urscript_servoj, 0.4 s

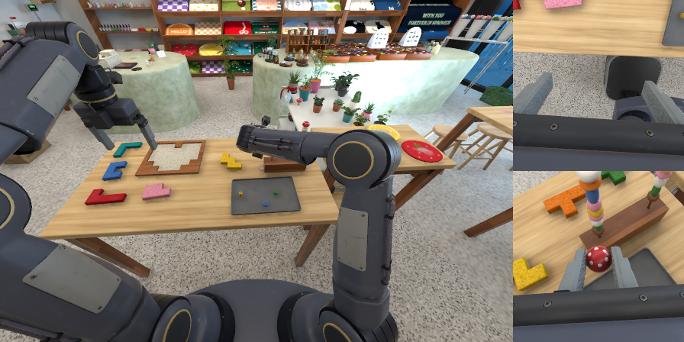R joints -27 44 8 80 -72 61 -89, 623 -48 201, 64 -30 -71, -42 -91 0, 30. L joints -7 12 -8 61 -19 105 -7, 433 342 377, 0 0 -100, 0 -100 0, 110. Torso joints 455. Camera 53 0 670, 69 -1 -73, -1 -100 0
servoj([-0.4709, 0.7663, 0.1331, 1.4017, -1.2623, 1.0611, -1.5545]) # right
rq_move(186) # right
servoj([-0.1138, 0.2153, -0.1397, 1.0685, -0.3323, 1.8372, -0.1144]) # left
rq_move(0) # left
set_torso([0.455])

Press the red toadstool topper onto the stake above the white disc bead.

servoj([-0.4467, 0.7657, 0.1710, 1.1262, -1.1617, 1.1727, -1.8377]) # right
rq_move(208) # right
